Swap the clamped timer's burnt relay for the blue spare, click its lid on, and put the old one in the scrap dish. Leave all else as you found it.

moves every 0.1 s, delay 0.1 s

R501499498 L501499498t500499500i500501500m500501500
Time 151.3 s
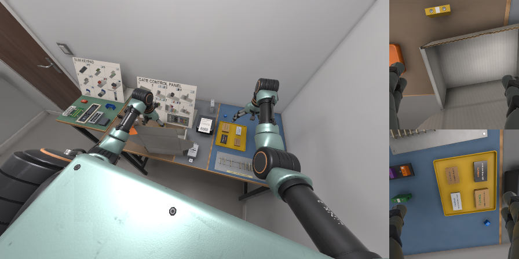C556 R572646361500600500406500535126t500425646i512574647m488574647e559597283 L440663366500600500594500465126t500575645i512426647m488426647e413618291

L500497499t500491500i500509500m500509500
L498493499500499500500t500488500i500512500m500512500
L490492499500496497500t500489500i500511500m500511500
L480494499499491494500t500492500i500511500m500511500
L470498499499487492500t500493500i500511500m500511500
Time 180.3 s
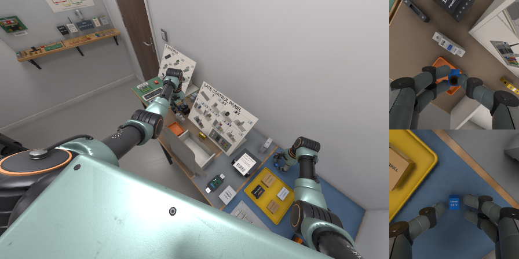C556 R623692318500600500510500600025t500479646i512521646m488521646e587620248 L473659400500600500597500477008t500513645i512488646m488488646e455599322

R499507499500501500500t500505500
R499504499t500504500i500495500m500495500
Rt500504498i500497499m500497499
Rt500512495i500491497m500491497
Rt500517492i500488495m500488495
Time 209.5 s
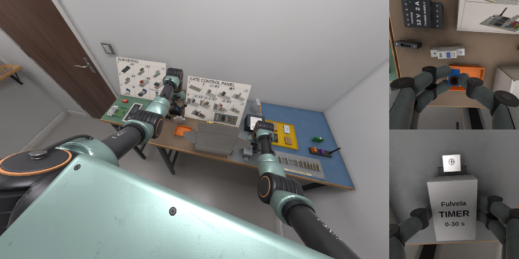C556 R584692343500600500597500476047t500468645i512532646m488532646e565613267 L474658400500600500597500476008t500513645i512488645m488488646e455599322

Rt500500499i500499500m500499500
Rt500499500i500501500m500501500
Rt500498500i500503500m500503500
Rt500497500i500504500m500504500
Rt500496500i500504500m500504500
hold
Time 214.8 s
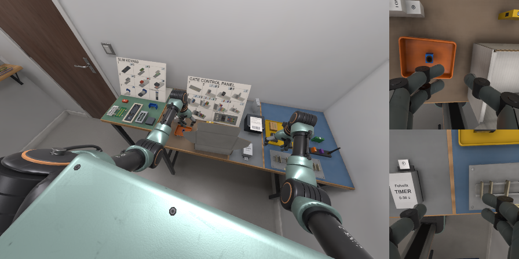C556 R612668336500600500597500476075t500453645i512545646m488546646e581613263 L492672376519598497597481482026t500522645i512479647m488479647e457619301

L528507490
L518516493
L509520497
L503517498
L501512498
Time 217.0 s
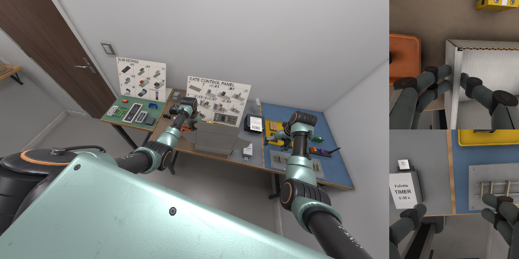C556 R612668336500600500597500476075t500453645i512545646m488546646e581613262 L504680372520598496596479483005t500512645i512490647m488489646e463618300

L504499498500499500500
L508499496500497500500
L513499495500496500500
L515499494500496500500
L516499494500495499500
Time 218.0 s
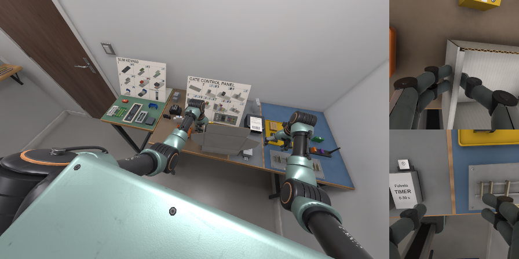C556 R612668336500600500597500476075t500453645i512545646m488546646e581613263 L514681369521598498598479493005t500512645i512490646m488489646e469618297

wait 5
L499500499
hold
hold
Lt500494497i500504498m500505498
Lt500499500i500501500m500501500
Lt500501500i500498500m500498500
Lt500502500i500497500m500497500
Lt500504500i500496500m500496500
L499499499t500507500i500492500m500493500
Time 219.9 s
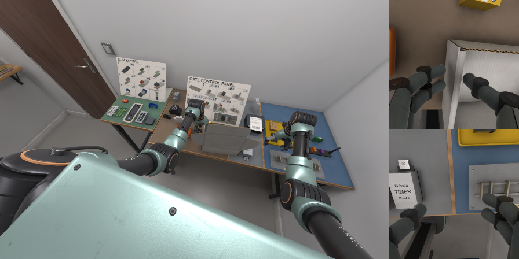C556 R612668336500600500597500476075t500453645i512545646m488546646e581613263 L514681369521598498598479493023t500521646i512481646m488481646e469618297

L498491499
L494485500
L490478502501501502500
L483474505501502504500t500508500i500492500m500491500
L475472509501504507500t500517500i500483500m500483500
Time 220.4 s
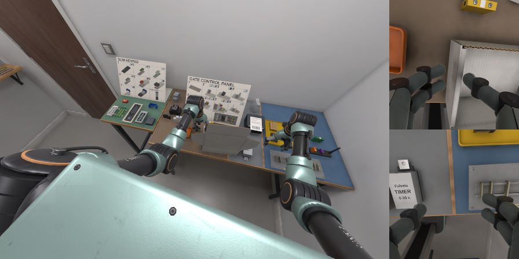C556 R612668336500600500597500476075t500453645i512545646m488546646e581613263 L508670371517599499598483491030t500525646i512477647m488477647e468618298

L469475512502506509500t500524500i500476500m500476500
L467480513502507511500t500519500i500480500m500480500
L471485512501506510500
L481490508500504507500
L489494503500502504500
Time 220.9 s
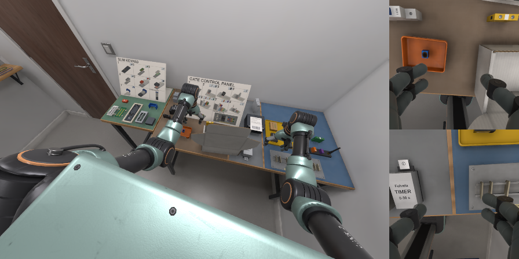C556 R612668336500600500597500476075t500453645i512545646m488546646e581613262 L494663377502600500598498481074t500546646i512455647m488455647e465616303

hold
L499499499
hold
hold
hold
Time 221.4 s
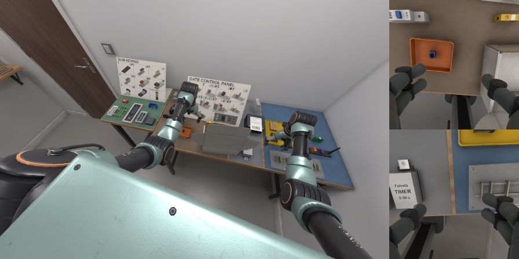C556 R612668336500600500597500476075t500453645i512545646m488546646e581613262 L493662378500600500598500480075t500546646i512454647m488454647e464615304

hold
hold
hold
hold
hold
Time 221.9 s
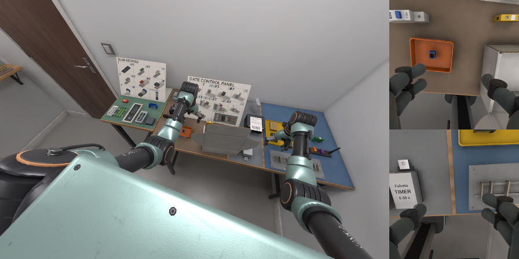C556 R612668336500600500597500476075t500453645i512545646m488546646e581613262 L493662378500600500598500480075t500546646i512454647m488454647e464615303

done
